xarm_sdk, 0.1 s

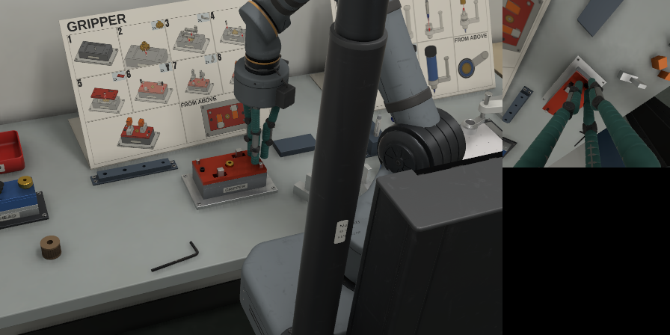R 490 18 68, -1 0 -100, -8 -100 0, 15. Base. Camera -575 488 951, 72 -31 -62, -36 -93 5
arm.set_servo_cartesian([490.1, 18.0, 68.1, 179.7, 0.4, -4.5])
arm.set_gripper_position(102)
base.move(0.0, 0.0, 0.0)

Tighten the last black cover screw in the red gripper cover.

arm.set_servo_cartesian([490.1, 18.0, 66.1, 179.7, 0.4, -6.5])
arm.set_gripper_position(2)
